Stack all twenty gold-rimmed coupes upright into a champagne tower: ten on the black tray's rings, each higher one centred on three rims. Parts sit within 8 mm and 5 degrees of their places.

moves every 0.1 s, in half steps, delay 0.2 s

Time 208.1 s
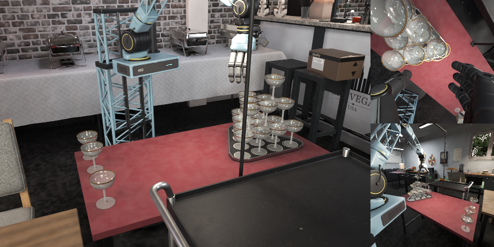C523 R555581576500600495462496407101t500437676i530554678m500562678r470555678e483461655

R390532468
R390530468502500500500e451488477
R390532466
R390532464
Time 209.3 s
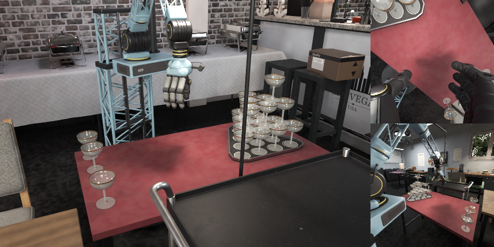C523 R488601556500600497462498408101t500437676i530554678m500562678r470555678e457457641

R390532466
R390534466
R390532468
R390530468
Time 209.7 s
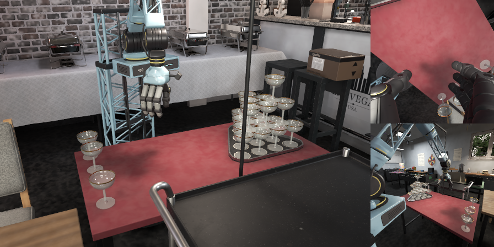C523 R466608549500600498461498408101t500437676i530554678m500562678r470555678e449460634

R390532468
R390532466502502500500
R390534468
R390532466
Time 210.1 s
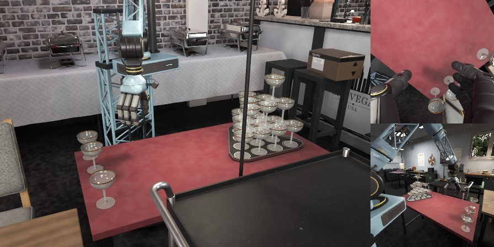C523 R443614542500600498461498408101t500437676i530554678m500562678r470555678e439464626

R392532468e440530465
R396530468e440530467
R403530473e446530469
R419528476e457528472
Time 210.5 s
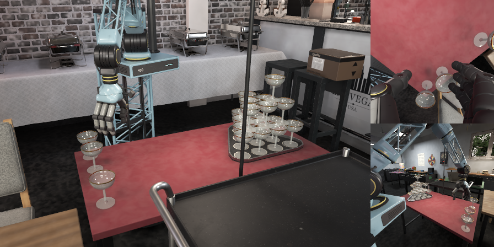C523 R421621535500600499460500408101t500437676i530554678m500562678r470555678e428470618

R437526483500500502500e467526476
R457524488
R474520493
R486516497
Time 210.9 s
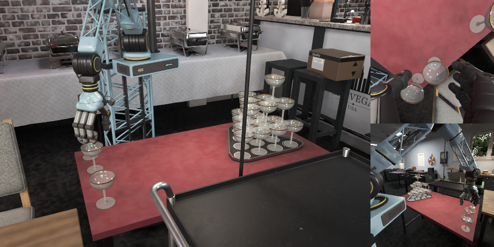C523 R404627530500600500460500408101t500437676i530554678m500562678r470555678e418476612

R494510500
R498504500500502500500
hold
R500500500500500500500
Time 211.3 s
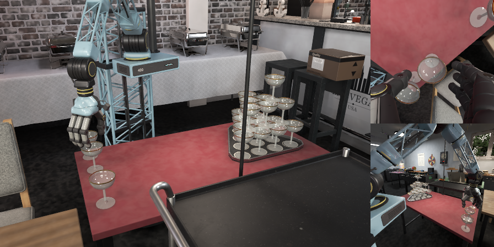C523 R400630529500600500461500408101t500437676i530554678m500562678r470555678e416479610

hold
hold
R498514502
R496528502
R496542502
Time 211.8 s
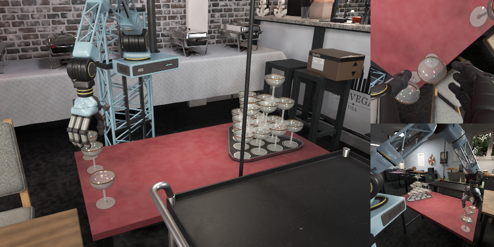C523 R400631529500600500460500408101t500437676i530554678m500562678r470555678e416479609

R496544500
R498538500
R500526500
R500514500
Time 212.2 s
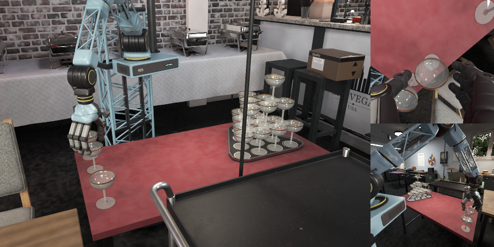C523 R399639529500600500460500408101t500437676i530554678m500562678r470555678e415483606

hold
hold
hold
Rt500509500i500494500m500494500r500494500
hold
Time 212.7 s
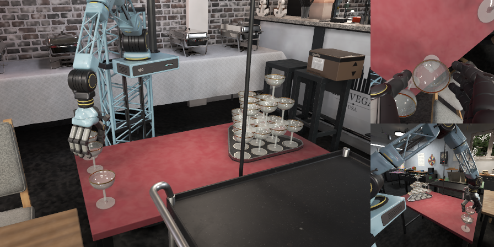C523 R399641529500600500460500408101t500437676i530554678m500562678r470555678e415485605

Rt500509500i500494500m500494500r500494500
Rt500509500i500495500m500494500r500495500
Rt500508500i500495500m500494500r500495500
Rt500509500i500496500m500494500r500496500
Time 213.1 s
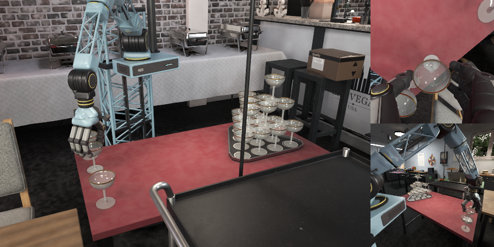C523 R399641529500600500460500408087t500445676i530549678m500556678r470549678e415485605

Rt500509499i500496500m500494500r500496500
Rt500509499i500496500r500496500
Rt500509499i500496500
hold
Rt500509499
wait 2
R500488500
R502472502
R514452507
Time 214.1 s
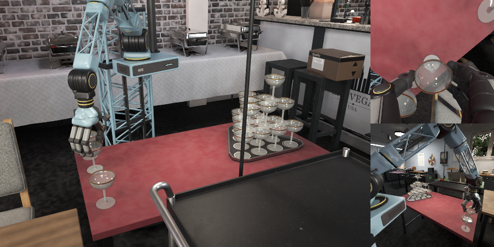C523 R399641529500600500460500408080t500451676i530543678m500554678r470546678e415485605

R531440514
R559442523
R582450533
R598458539
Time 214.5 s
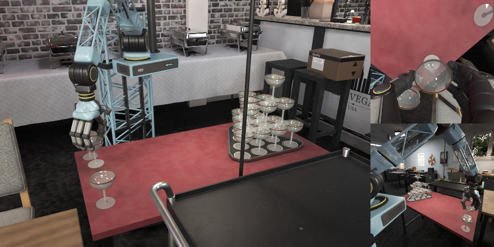C523 R402633531500600499460500408080t500451676i530543678m500554678r470546678e417479609

R604460542502502500500
R606462544
R606462544
R606462542
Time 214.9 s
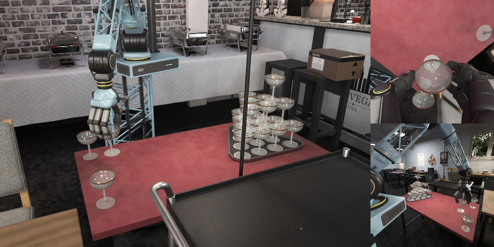C523 R420624538500600499460499409080t500451676i530543678m500554678r470546678e428470617

R606462542
R606464544
R604464544
R604464544
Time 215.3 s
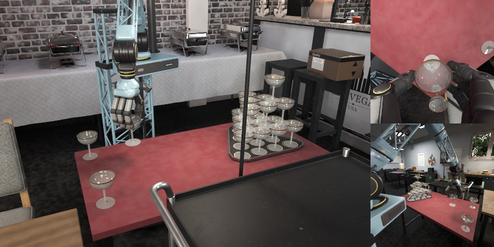C523 R441617547500600500459500409080t500451676i530543678m500554678r470546678e439463626

R604464542
R606462542
R606464544500502500500
R606464544
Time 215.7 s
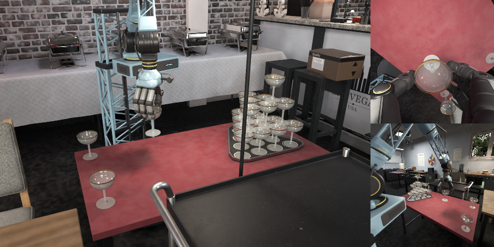C523 R463609556500600500459500409080t500451676i530543678m500554678r470546678e449458636

R606464544
R604462542
R604462542e524492531
R604464542
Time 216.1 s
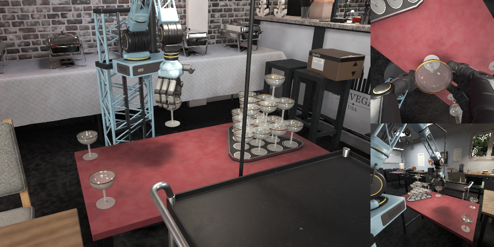C523 R484602564499600499458499409080t500451676i530543678m500554678r470546678e457454645

R606464542
R606464544502502498500
R606464544
R604464542
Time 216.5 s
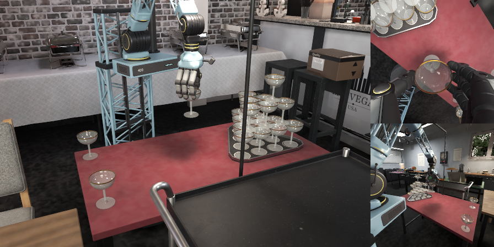C523 R505595573499600499458499409080t500451676i530543678m500554678r470546678e462453652

R604464542
R606464544
R604462544500500500500
R604462542
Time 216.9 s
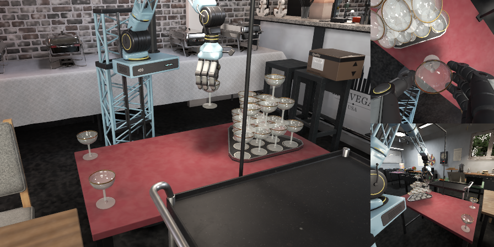C523 R527588582500600500457500410080t500451676i530543678m500554678r470546678e469453658

R604464542
R604466542
R604466542
R602468542
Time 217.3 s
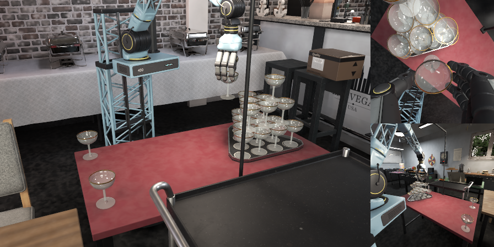C523 R548580591500600500457500410080t500451676i530543678m500554678r470546678e476454662

R594476539500502498500
R578492532
R561506525
R537518516
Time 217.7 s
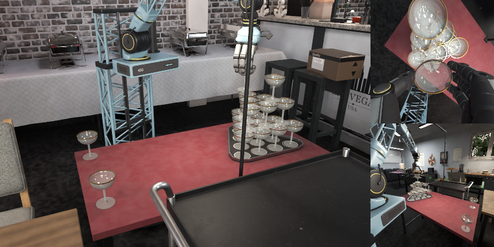C523 R568574599500600500457500410080t500451676i530543678m500554678r470546678e485458664

R518522507
R504520502
R500512500
hold
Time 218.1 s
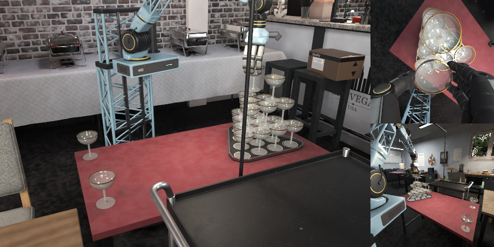C523 R577577603500600500456500410080t500451676i530543678m500554678r470546678e491462664

R498500500
hold
hold
hold
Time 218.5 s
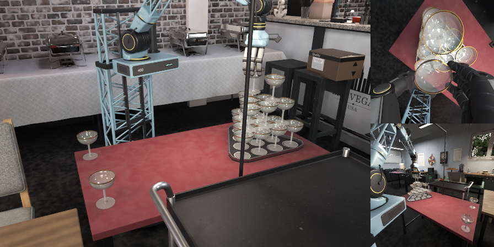C523 R577579603500600500456500410080t500451676i530543678m500554678r470546678e491462664

R502502500496500502500
R504506500494500504500
R506512502492500504500
R504516498494500504500
R502520498
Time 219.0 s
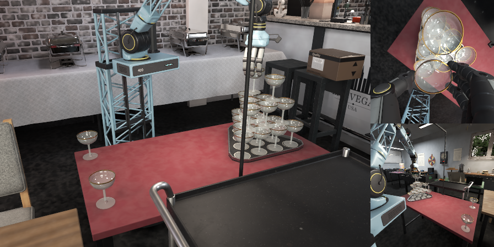C523 R578580603499600498456498410080t500451676i530543678m500554678r470546678e492463665

R502520498
R502516500
R500508500
hold
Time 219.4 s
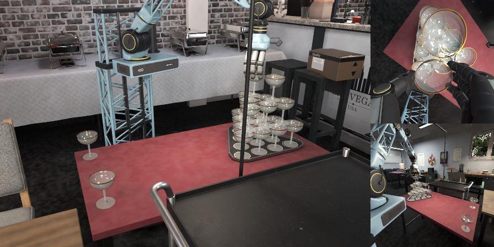C523 R579584602497600495456495410080t500451676i530543678m500554678r470546678e495464665

hold
Rt500492500i500506500m500506500r500506500
hold
Rt500492500i500506500m500506500r500506500
Rt500492500i500506500m500506500r500506500
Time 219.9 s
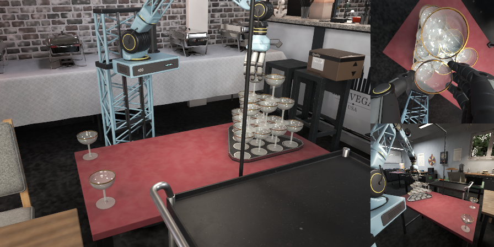C523 R579585602497600495456495410084t500449676i530546678m500556678r470548678e495465665

Rt500493500i500506500m500504500r500504500
Rm500502500r500502500
Rt500496500
hold
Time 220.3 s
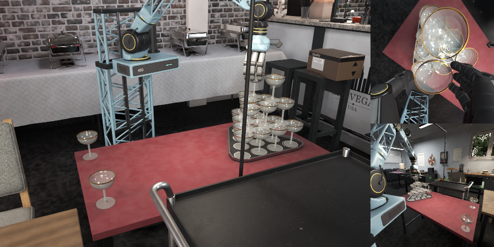C523 R579585602497600495456495410099t500440676i530553678m500562678r470554678e495465665

hold
R500488500
R498474500
R492452496
R483440487500498500500
R462450468500494500500
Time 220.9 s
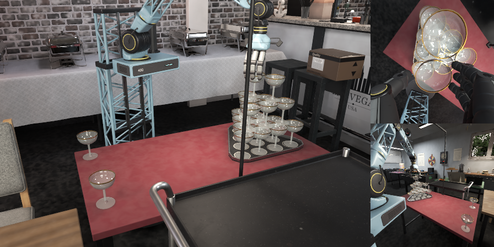C523 R579582602498600495456495410102t500437676i530554678m500563678r470555678e494464666

R441472449500492500500
R421498434502492500500
R414514427502492500500
R410524425502492500500
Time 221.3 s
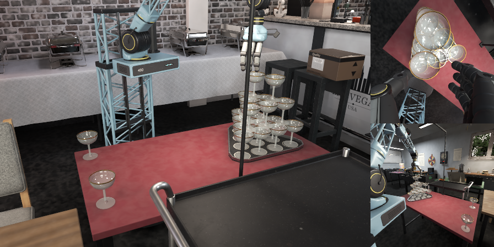C523 R572573597498600495459494409102t500437676i530554678m500563678r470555678e488460665

R414530427500492500500
R414532427500494500500
R412534427500494500500
R410532425500492500500e468506454
